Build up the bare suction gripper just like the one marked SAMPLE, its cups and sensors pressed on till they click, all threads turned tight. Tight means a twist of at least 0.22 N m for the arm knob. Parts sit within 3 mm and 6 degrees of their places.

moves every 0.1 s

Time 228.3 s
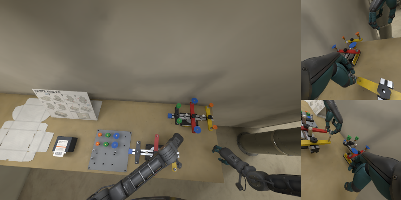C567 R611694237500600500458500591038t515520624i524573626m506574625r490540566e648560222 L547696258500600500430500429010t515466625i524441625m507440625r490459560e453646193

hold
Lt499495498m499503499
hold
hold
L502503501
L504507503500500499500e506499500
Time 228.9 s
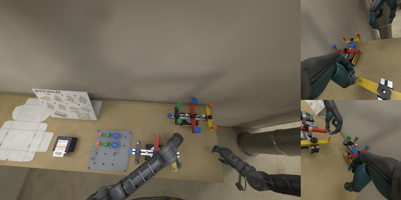C567 R611694237500600500458500591038t515520624i524573626m506574625r490540566e648560222 L547696258500600500430500428010t515465624i524441625m506440625r490459560e453646193

L504508503e505499500
L502507500e502500501
L500507500
L499508500
L500514500
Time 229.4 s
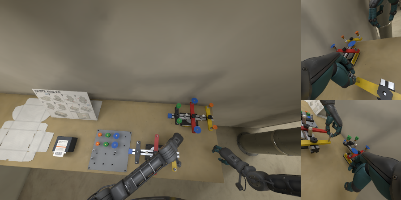C567 R611694237500600500458500591038t515520624i524573626m506574625r490540566e648560222 L548700259501600500430501428010t515465624i524441625m506440625r490459560e454646193

L500520500e498501506
L500521500e497501509
L499519500e497501509
L499512500e498500506
Le499500502
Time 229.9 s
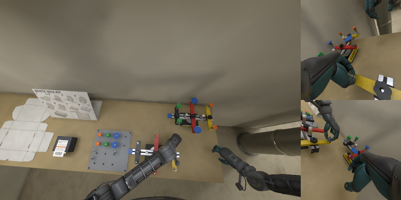C567 R611694237500600500458500591038t515520624i524573626m506574625r490540566e648560222 L548710259501600500430500428010t515465624i524441625m506440625r490459560e453646197

hold
hold
Lt500498500m500502500
Lt500501500i500501500m500501500
Lt500502500i500498500m500498500
Lt500503500i500496500m500496500
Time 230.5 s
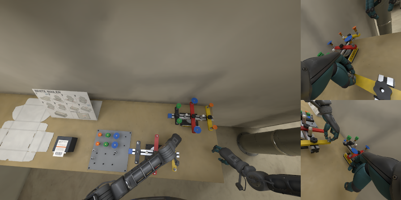C567 R611694237500600500458500591038t515520624i524573626m506574625r490540566e648561222 L548710259501600500430501429012t515467624i524441625m506439626r490459560e453646197

Lm500497500
Lr500500501
Lt500501500r500501503
Lt500501500i500499500r500501504
L501492500r500500504
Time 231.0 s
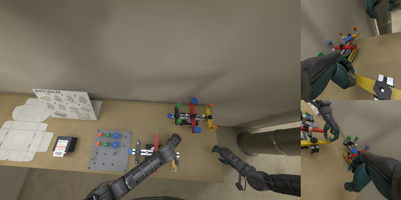C567 R611694237500600500458500591038t515520624i524573626m506574625r490540566e648561222 L548710259501600500430500429017t515469624i524437625m506436626r490460563e453646197

L501478500r500500503e503499491
L492469499500498500500t500505500i500496500m500496500e497500484
L476468495500496500500i500496500e481501484
L459476493500494501500e462501489
L450487491500492501500e450499495
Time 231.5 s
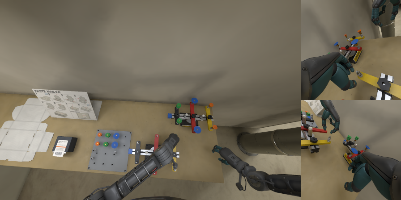C567 R611694237500600500458500591038t515520624i524573626m506574625r490540566e648560222 L542697258501600500433501426025t515474624i524433625m506433626r490460566e445646191

L447495490500491500500e447495493
L446497490500492500500e451491485
L445498489500492501500e456487478
L445498490500491501500e458484476
L445498490500491500500e459481477
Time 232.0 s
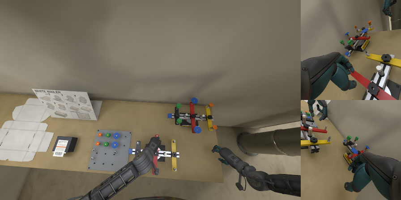C567 R611694237500600500458500591038t515520624i524573626m506574625r490540566e648560222 L510694252501600500447501415027t515474624i524433625m506432626r490460566e420641182

L446500490500492500500e459478478
L446502489500492501500e461474480
L446504489500491501500e462471482
L446507490500491500500e465470483
L447512491500492500500e469470485
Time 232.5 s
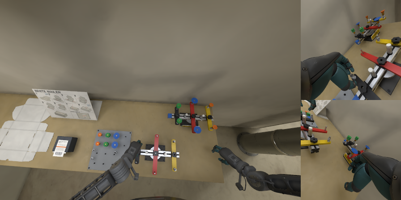C567 R611694237500600500458500591038t515520624i524573626m506574625r490540566e648561222 L481696246501600500461500408027t515474624i524433625m506432626r490460566e399627172

L448516490500492501500e473470487
L448518490500492501500e477471488
L448518490500492501500e481473488
L448517490500492500500e484474488
L448517490500492500500e483475494
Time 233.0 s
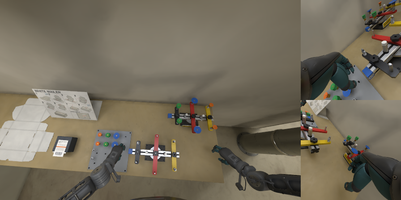C567 R611694237500600500458500591038t515520624i524573626m506574625r490540566e648561222 L454704241501600500475500403027t515474624i524433625m506432626r490460566e387611166

L448517490500492501500e480475504
L448517491501492501500e481477508
L448517490501492500500e484479507
L448518489500491500500
L448517490500491501500
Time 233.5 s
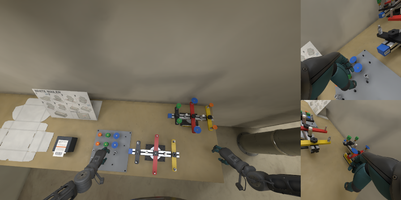C567 R611694237500600500458500591038t515520624i524573626m506574625r490540566e648561222 L429713237501600501487501401027t515474624i524433625m506432626r490460566e378600167

L449517490500492500500
L449517490500492500500e509499483
L449517490500492501500e514504481
L451517490500492501500e517508481
L459516492500493500500e518512485
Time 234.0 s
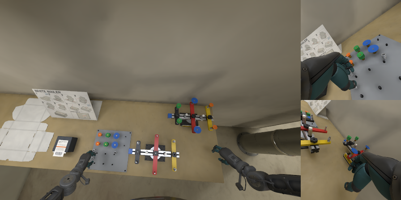C567 R611694236500600500458500591038t515520624i524573626m506574625r490540566e648561222 L399723231500600501504501400027t515474624i524433625m506432626r490460566e383600159

L474516495500495500500e517515490
L488513497e512513495
L496507499e506507498
Le501501500
Le500500501
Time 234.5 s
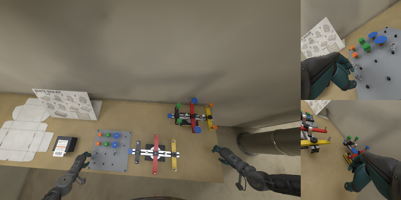C567 R611694237500600500458500591038t515520624i524573626m506574625r490540566e648560222 L391728230500600501508501400027t515474624i524433625m506432626r490460566e389605156

Le499500501
Le500500500
Le500500500
Le500500500
Le500500500
Le500500500
Le500500500
